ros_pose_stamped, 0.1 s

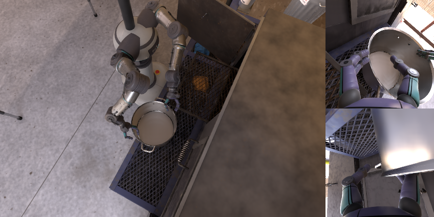R 240 -474 176, 70 -20 -69, 38 92 11, 30, tips 0 -21 96, 8 22 96, -8 20 97. L 358 -269 226, 37 -79 -49, -78 -55 30, 36, tips 0 24 96, 8 -23 97, -8 -23 97. Camera 439 -521 1158, -13 24 -96, 89 45 -1
right_pose: {position: {x: 0.2397, y: -0.4745, z: 0.1762}, orientation: {x: 0.198, y: 0.896, z: -0.025, w: 0.396}}
right_gripper: {position: 0.0303}
right_thumb: {thumb_x: 0.0000, thumb_y: -0.0210, thumb_z: 0.0956}
right_index: {index_x: 0.0076, index_y: 0.0215, index_z: 0.0961}
right_middle: {middle_x: -0.0076, middle_y: 0.0198, middle_z: 0.0966}
left_pose: {position: {x: 0.3581, y: -0.2687, z: 0.2262}, orientation: {x: 0.796, y: -0.330, z: 0.374, w: 0.342}}
left_gripper: {position: 0.0358}
left_thumb: {thumb_x: 0.0000, thumb_y: 0.0238, thumb_z: 0.0958}
left_index: {index_x: 0.0076, index_y: -0.0233, index_z: 0.0967}
left_middle: {middle_x: -0.0076, middle_y: -0.0233, middle_z: 0.0967}

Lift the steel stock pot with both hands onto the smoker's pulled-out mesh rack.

right_pose: {position: {x: 0.2435, y: -0.4771, z: 0.1758}, orientation: {x: 0.195, y: 0.900, z: -0.022, w: 0.390}}
right_gripper: {position: 0.0275}
right_thumb: {thumb_x: 0.0000, thumb_y: -0.0195, thumb_z: 0.0958}
right_index: {index_x: 0.0076, index_y: 0.0193, index_z: 0.0968}
right_middle: {middle_x: -0.0076, middle_y: 0.0198, middle_z: 0.0967}
left_pose: {position: {x: 0.3574, y: -0.2682, z: 0.2255}, orientation: {x: 0.800, y: -0.328, z: 0.373, w: 0.338}}
left_gripper: {position: 0.0356}
left_thumb: {thumb_x: 0.0000, thumb_y: 0.0238, thumb_z: 0.0957}
left_index: {index_x: 0.0076, index_y: -0.0228, index_z: 0.0969}
left_middle: {middle_x: -0.0076, middle_y: -0.0228, middle_z: 0.0969}
